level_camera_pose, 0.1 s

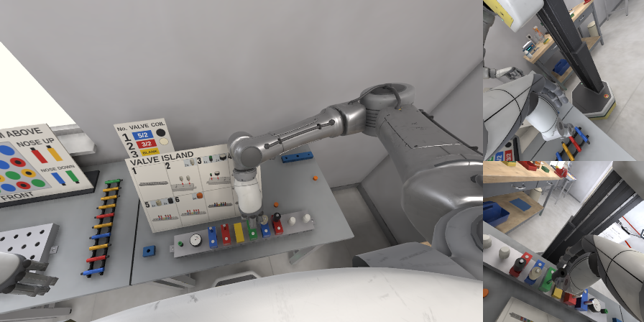R 37 607 228, 1 100 0, 16 0 -99, 17, tips 16 34 134, 26 67 135, 6 67 135, -11 47 60. L -491 551 39, 0 100 0, -98 0 18, 45, tips 14 -20 134, 26 -81 136, 6 -81 135, -11 -44 71. Base. Head -11 54. Camera 753, 0 81 58, 100 0 0
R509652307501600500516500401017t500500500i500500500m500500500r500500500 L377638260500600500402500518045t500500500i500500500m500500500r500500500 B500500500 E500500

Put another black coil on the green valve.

R509654307500600500516500401002t500518494i498490497m500490496 Lt500501500m500499500
